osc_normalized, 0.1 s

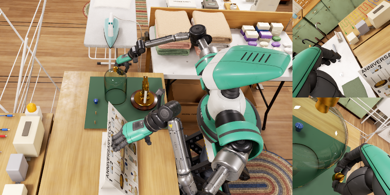R 482 -511 134, 1 5 -100, 99 -13 0, 14, tips 15 30 124, 23 57 125, 6 60 125, -9 40 58, -21 41 53. L 436 240 492, 0 0 -100, -100 0 0, 96, tips 15 12 123, 21 -106 124, 4 -106 125, -13 -107 122, -28 -104 102. Base. Camera 473 801 1336, -8 -67 -73, -100 4 7

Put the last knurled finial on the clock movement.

[0.000, 0.000, 0.100, 0.000, 0.000, 0.000, 1.00, 0.000, 0.000, 0.000, 0.000, 0.000, 0.000, 0.000, 0.000, 0.000, -0.006, 0.002, -0.009, 0.000, 0.000, 0.000, 0.000, 0.000, 0.000, 0.000, 0.000, 0.000, -1.00, 0.000, 0.000, 0.000, 0.000, 0.000, 0.000, 0.000, 0.000, 0.000, 0.000, 0.000, 0.000, 0.000, 0.000, 0.000, 0.000, 0.000, 0.000]
